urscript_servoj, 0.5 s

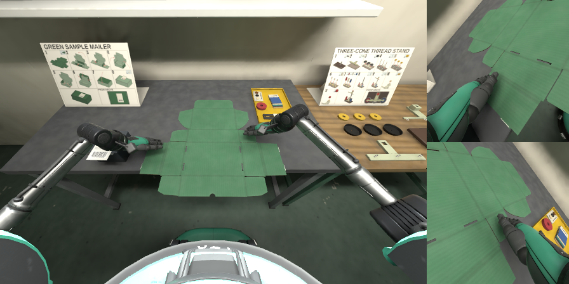R joints 31 41 -33 101 44 -76 6, 492 -207 795, -21 -11 -97, 87 42 -24, 28, tips 56 104 74, 27 141 100, 5 153 102, -17 142 101, -40 121 88. L joints 5 50 -11 114 50 -74 3, 416 279 795, -24 6 -97, -89 39 24, 30, tips 55 -103 75, 26 -142 99, 4 -154 101, -18 -145 98, -40 -121 88. Torso joints 260. Base. Head 0 47. Camera 125 0 1305, 60 0 -80, 0 -100 0
servoj([0.5389, 0.7129, -0.5787, 1.7550, 0.7761, -1.3195, 0.1105]) # right
rq_move(180) # right
set_thumb([0.056, 0.104, 0.074]) # right
set_index([0.027, 0.141, 0.100]) # right
set_middle([0.005, 0.153, 0.102]) # right
set_ring([-0.017, 0.142, 0.101]) # right
set_little([-0.040, 0.121, 0.088]) # right
servoj([0.0953, 0.8696, -0.1847, 1.9907, 0.8797, -1.2889, 0.0439]) # left
rq_move(176) # left
set_thumb([0.055, -0.103, 0.075]) # left
set_index([0.026, -0.142, 0.099]) # left
set_middle([0.004, -0.154, 0.101]) # left
set_ring([-0.018, -0.145, 0.098]) # left
set_little([-0.040, -0.121, 0.088]) # left
set_torso([0.260])
set_base([0.000, 0.000, 0.0000])
set_head([0.0000, 0.8189])

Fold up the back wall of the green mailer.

servoj([0.4812, 0.7550, -0.5645, 1.8354, 0.7793, -1.3244, 0.1450]) # right
rq_move(181) # right
set_thumb([0.056, 0.103, 0.075]) # right
set_index([0.027, 0.143, 0.097]) # right
set_middle([0.005, 0.151, 0.105]) # right
set_ring([-0.018, 0.145, 0.097]) # right
set_little([-0.040, 0.122, 0.086]) # right
servoj([-0.0025, 0.9062, -0.1361, 2.0600, 0.8895, -1.2750, 0.0684]) # left
rq_move(181) # left
set_thumb([0.056, -0.104, 0.074]) # left
set_index([0.026, -0.144, 0.096]) # left
set_middle([0.005, -0.150, 0.105]) # left
set_ring([-0.017, -0.144, 0.098]) # left
set_little([-0.040, -0.122, 0.085]) # left
set_base([0.000, 0.000, -0.0004])
set_head([-0.0004, 0.8176])
